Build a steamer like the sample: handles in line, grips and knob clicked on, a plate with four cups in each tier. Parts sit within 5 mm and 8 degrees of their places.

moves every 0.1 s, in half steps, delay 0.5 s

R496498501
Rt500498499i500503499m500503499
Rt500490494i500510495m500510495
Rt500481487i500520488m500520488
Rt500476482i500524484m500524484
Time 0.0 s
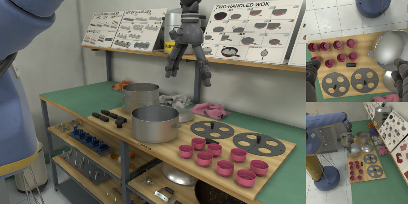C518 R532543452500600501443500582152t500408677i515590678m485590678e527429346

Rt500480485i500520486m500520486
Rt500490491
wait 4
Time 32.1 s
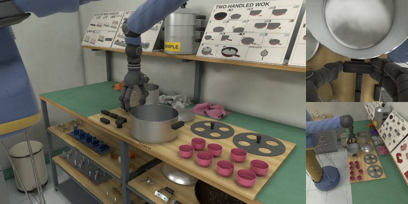C518 R481593513500600501430501429054t500461676i515538678m485539678e540458438

Rt500495500i500505500m500504500
Rm500502500
R498494501t500498500
R498474499
R491450498t500504500i500496500m500496500e497468490
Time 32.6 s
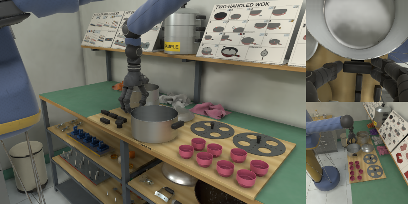C518 R481593513500600500430501429060t500458676i515540678m485542678e540459438

R467440492t500510500i500495500m500490500e491460498
R438450485t500505500e483470515
R421498481t500505500i500495500m500495500e482506534
R417546482t500503500i500495500m500497500e482540548
R441566487i500495500e486552543
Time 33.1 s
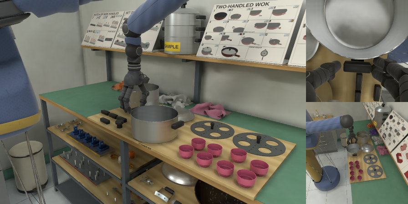C518 R481591513500600500430501429068t500454676i515544678m485545678e540457438

R474556494t500505499m500496499
R493530498t500501500m500499500
R497508497
hold
R496498499
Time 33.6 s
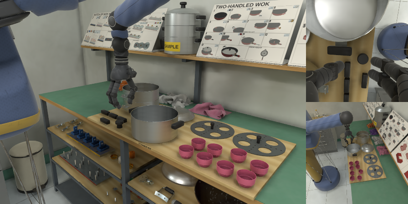C518 R465587510501600501430501429053t500462677i515538678m485536678e536454444

hold
hold
hold
R499498502
hold
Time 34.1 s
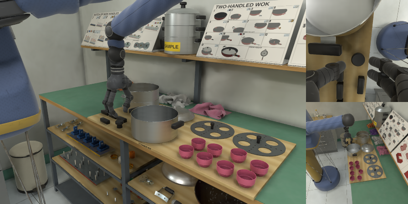C518 R462595509500600500430501429048t500464676i515535678m485534678e535460448

hold
hold
R498522499
R498546499
R498556501
